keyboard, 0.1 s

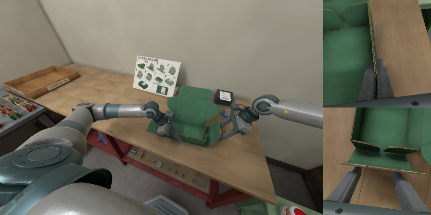R 319 521 343, -34 93 11, 29 0 96, 66. L 111 573 338, 63 76 -18, -29 1 -96, 3. Base. Head 26 43. Camera 594, 0 68 73, 100 0 0

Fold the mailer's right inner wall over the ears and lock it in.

R> a13 r5 w4 k1 l2 L> x3
